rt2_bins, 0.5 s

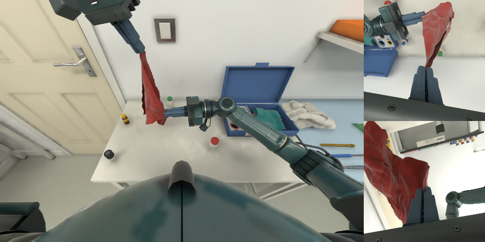R 430 52 179, -5 99 -9, -100 -5 1, 2. L 460 112 386, 31 -31 -90, 41 90 -17, 2. Base. Head 0 48. Camera 108 0 493, 67 0 -74, 0 -100 0

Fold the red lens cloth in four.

0 127 125 130 119 128 128 255 126 131 127 128 132 141 255 128 128 128 128 128
